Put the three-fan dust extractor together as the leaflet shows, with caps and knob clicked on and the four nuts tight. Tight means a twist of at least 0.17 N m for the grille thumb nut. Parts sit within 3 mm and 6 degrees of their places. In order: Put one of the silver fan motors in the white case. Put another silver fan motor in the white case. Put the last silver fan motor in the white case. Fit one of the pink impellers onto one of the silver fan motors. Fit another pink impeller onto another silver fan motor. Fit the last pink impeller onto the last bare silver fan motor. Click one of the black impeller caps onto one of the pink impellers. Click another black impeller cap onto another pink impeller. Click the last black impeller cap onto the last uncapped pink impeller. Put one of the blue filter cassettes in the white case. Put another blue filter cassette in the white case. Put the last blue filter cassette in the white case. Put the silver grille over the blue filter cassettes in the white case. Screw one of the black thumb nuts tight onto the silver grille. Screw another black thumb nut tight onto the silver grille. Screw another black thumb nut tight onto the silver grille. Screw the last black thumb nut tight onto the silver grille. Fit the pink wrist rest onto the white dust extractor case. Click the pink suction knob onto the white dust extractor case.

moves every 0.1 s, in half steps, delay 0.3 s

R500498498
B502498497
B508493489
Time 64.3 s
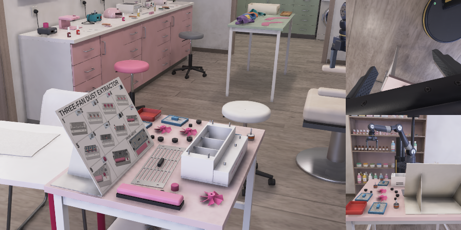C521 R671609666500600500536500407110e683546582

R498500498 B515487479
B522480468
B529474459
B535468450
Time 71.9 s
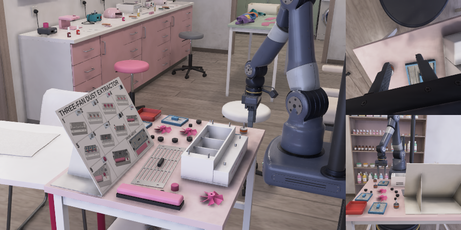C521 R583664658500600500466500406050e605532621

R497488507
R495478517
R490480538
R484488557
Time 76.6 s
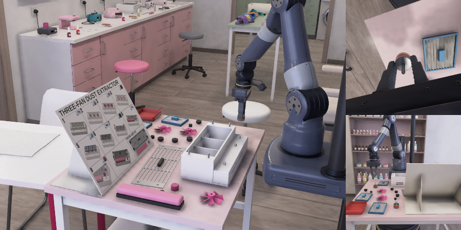C521 R575662677500600500466500406030e600536632

R470446450
R461442433
R458454425
R456464422
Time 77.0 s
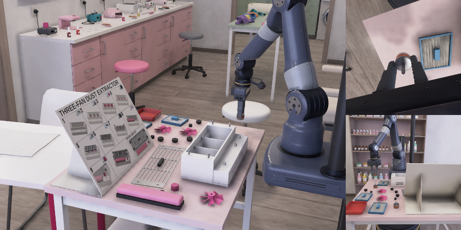C521 R572657672500600501466500406030e602534625

R451470418
R451478418
R451482416
R451486414
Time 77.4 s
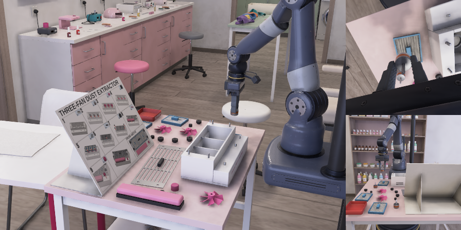C521 R564649657500600501466501406030e605531615

R451492414
R451502420
R457514430
R471528454
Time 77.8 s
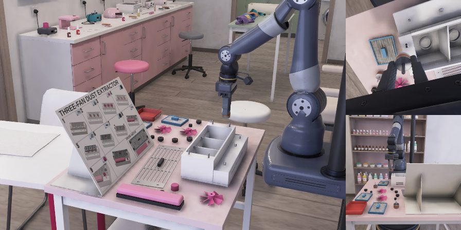C521 R553646639500600501466501406030e607530608

R486534476
R495522493
hold
hold
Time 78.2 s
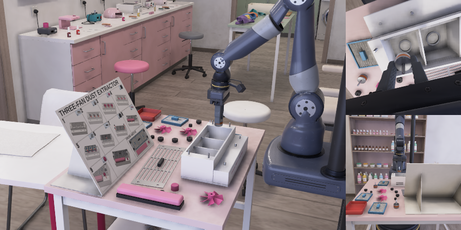C521 R545650626500600500466500406030e602530606

R498518500
R496534501
R496542501
R500544500
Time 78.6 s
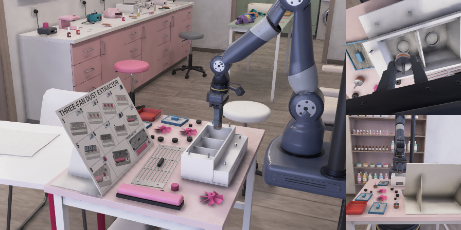C521 R545653626500600500466500406030e598531607

R502546500
R500544502
R500544502
R502542500
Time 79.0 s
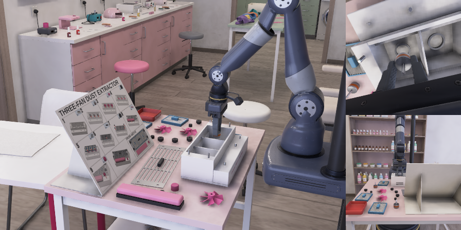C521 R544662626500600500466500406030e591533610

R502528500
R500512500
R500506500
R500508500
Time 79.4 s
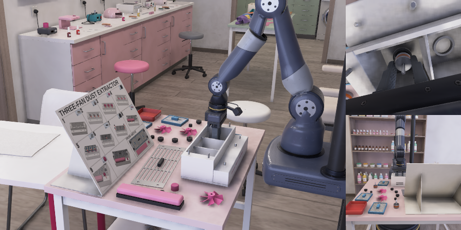C521 R544671626500600500466500406030e582537613

R500514500
R500518500
R500518500
hold
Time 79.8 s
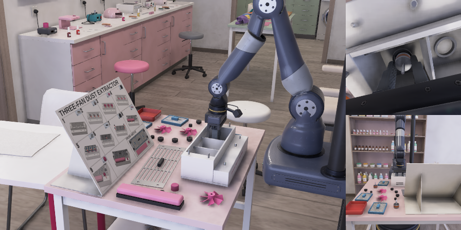C521 R544672626500600500466500406031e580538613

hold
hold
R500492498
R500472498
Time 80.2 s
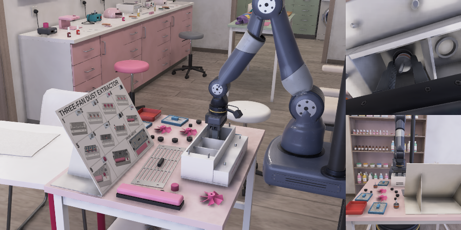C521 R544673626499600500465499406031e580538614

R500452500
R500446502
R500446502
R502448500
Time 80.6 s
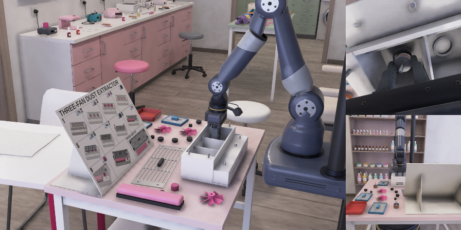C521 R544668626500600500466500406031e585536612

R502448500
R500454500
R500474502
R502492502
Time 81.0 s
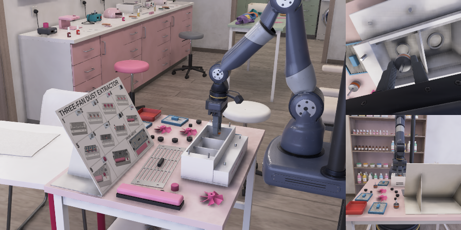C521 R544656626500600500466500406031e595532608

hold
hold
R500512500503500491500
R500526502507500483500
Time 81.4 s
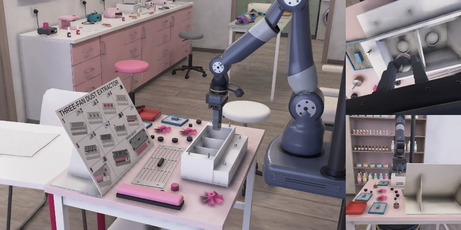C521 R544653626500600500466500406031e598531607

R501532504509498478500
R502528502507500481500
R502518502504500487500
R502514500
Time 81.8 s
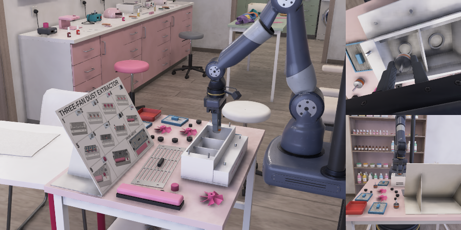C521 R544656626508600503466506406031e593532608

R500532500
R500554500
R500546502
R502522502
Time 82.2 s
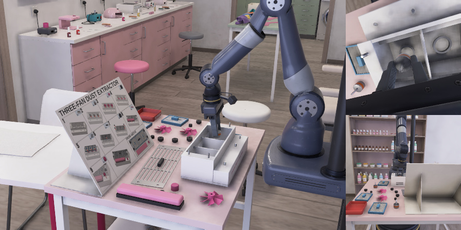C521 R544661626516599506467511406031e585535609

hold
R502500500
hold
hold
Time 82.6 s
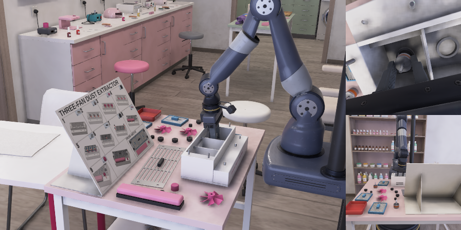C521 R544669626516599506467511406031e577539611

R502500500
R502500500498498502500
R502506500
R502512500
R502514500
R502508502
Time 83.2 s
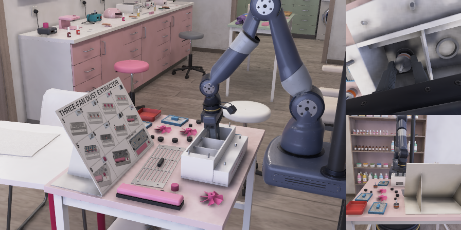C521 R544670626515599505468510406031e577539611

R500506502
R500508500
R500512500
R502512500
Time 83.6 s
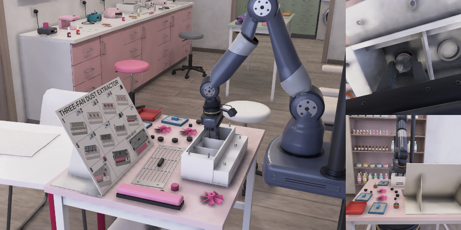C521 R545673626515599505468510406031e575540612

hold
hold
R502504502500500500515
R502504502500500500509
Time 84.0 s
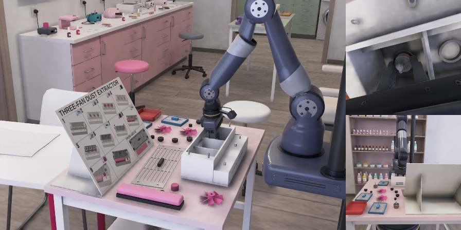C521 R545674626515599505468510406031e573541612

hold
R500498500
hold
hold
hold
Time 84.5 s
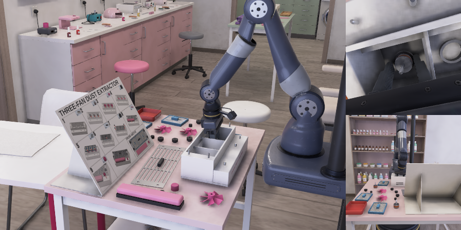C521 R545675626515599505468510406040e573541613

R502476500
R502450500
R502422500
R503406504
R502412516
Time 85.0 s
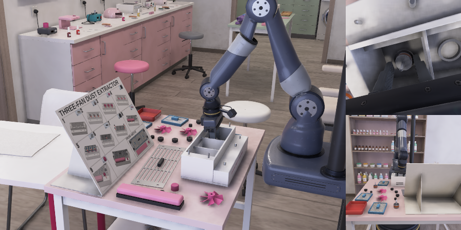C521 R545671626515599505468510406040e575540612

R501430532
R500456565498502502500
R500480593497502507510
R500500607497500509500
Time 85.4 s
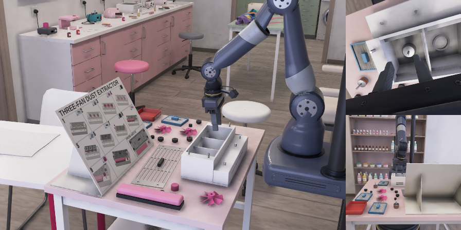C521 R545652629515599505468510406040e592533609

R498512609497500509500
R496524608498502510500
R496534604498502510500
R495542602498500510500
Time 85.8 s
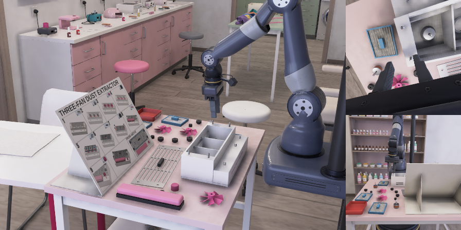C521 R544650651509600502466505406040e592534617

R494548594499500508500
R495550574501502506500
R497544549501500504500
R500526524500500502500
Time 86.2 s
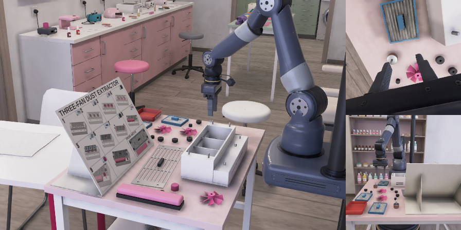C521 R543659673502600500465500406050e586540631

hold
hold
hold
hold
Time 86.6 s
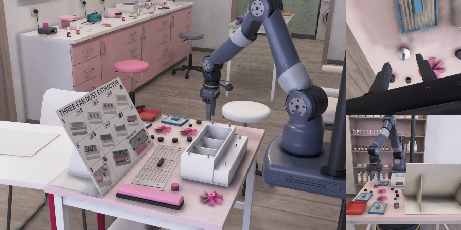C521 R543665680500600500465500406050e583544637

R500516498
R500530498
R500534498
R502526498
R502516500
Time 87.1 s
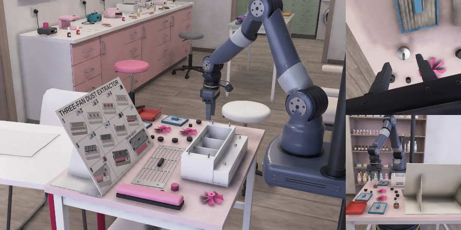C521 R543666680500600500465500406050e582545638

hold
hold
hold
R502508498
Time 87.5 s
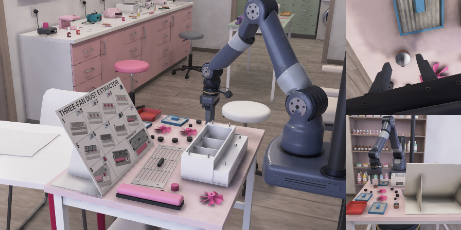C521 R543672679500600500465500406050e579547641

R502518498
R500522500
R500520500
R500514500
hold
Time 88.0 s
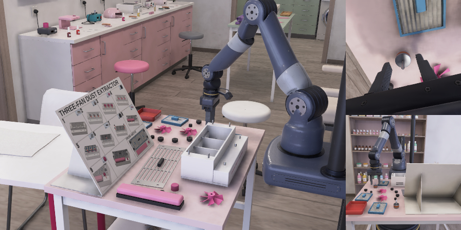C521 R543675679500600500465500406050e578549642

hold
hold
R502498500500500500472
hold
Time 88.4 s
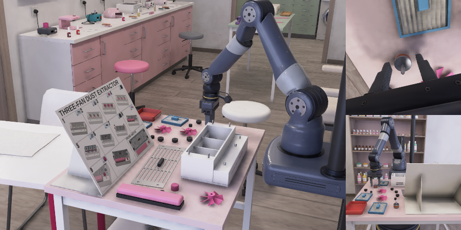C521 R543677679500600500465500406050e577550643

hold
hold
hold
hold
hold
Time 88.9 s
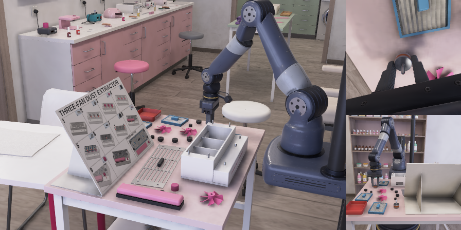C521 R543677679500600500465500406031e577550643

hold
R502482498
R501460496
R500434490
R499422482
R500446486
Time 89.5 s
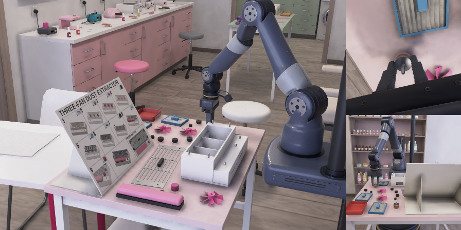C521 R543673679500600500465500406030e579548641

hold
hold
hold
R500468474
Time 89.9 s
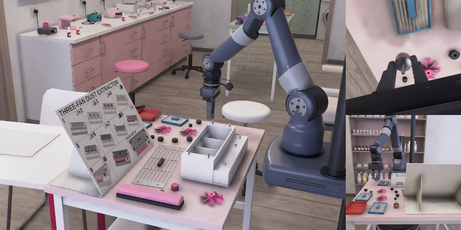C521 R542662677500600500465500406030e584542635

R498438446
R496434424
R495450414500500500500
R494464408
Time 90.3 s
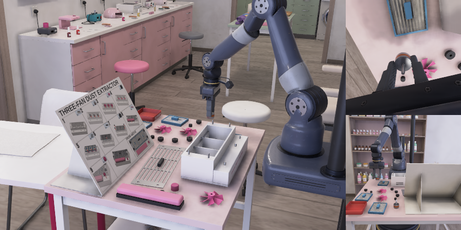C521 R542658673500600500465500406030e585541633

R494474406
R493482402
R493488400
R493490402
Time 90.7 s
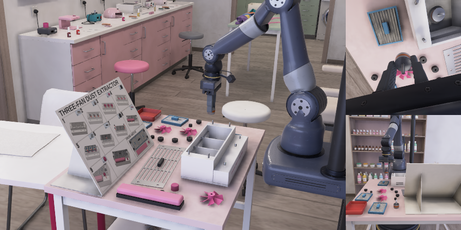C521 R540647652500600501465501406030e594533616

R493492402
R493496400
R493502402
R494512406
